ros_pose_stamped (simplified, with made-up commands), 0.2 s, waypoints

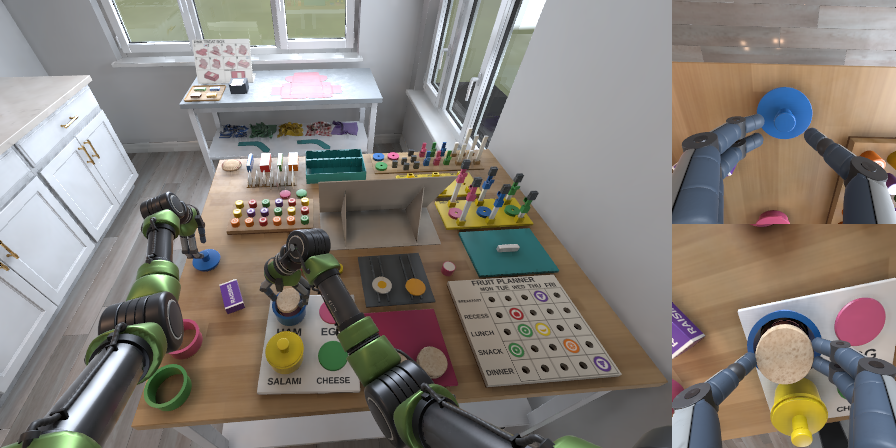R 575 107 948, 0 0 -100, -13 -99 0, 58, tips 0 -38 145, 12 38 146, -12 38 146. L 776 396 942, 0 0 -100, 100 -4 0, 44, tips 0 31 145, 12 -30 147, -12 -30 147. Base. Camera 117 -2 1691, 70 -3 -71, -5 -100 0
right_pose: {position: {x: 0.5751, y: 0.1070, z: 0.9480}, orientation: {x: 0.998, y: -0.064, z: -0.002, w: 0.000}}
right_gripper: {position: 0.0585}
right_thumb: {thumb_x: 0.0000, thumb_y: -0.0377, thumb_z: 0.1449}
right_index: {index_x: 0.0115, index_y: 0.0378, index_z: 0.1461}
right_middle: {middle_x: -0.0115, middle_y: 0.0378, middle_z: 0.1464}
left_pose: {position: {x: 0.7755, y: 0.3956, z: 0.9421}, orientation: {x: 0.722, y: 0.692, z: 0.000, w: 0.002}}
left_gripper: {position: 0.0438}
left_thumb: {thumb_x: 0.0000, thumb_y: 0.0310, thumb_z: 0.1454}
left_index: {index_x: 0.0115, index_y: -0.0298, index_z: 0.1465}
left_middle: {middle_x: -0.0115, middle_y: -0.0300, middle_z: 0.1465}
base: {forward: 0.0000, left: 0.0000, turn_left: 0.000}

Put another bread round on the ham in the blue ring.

right_pose: {position: {x: 0.5751, y: 0.1070, z: 0.9389}, orientation: {x: 0.998, y: -0.064, z: -0.002, w: 0.000}}
right_gripper: {position: 0.0435}
right_thumb: {thumb_x: 0.0000, thumb_y: -0.0342, thumb_z: 0.1449}
right_index: {index_x: 0.0115, index_y: 0.0356, index_z: 0.1463}
right_middle: {middle_x: -0.0115, middle_y: 0.0341, middle_z: 0.1461}
left_pose: {position: {x: 0.7756, y: 0.3958, z: 0.9420}, orientation: {x: 0.722, y: 0.692, z: 0.000, w: 0.002}}
left_gripper: {position: 0.0440}
left_thumb: {thumb_x: 0.0000, thumb_y: 0.0318, thumb_z: 0.1455}
left_index: {index_x: 0.0115, index_y: -0.0298, index_z: 0.1466}
left_middle: {middle_x: -0.0115, middle_y: -0.0299, middle_z: 0.1466}
base: {forward: -0.0001, left: -0.0002, turn_left: 0.000}
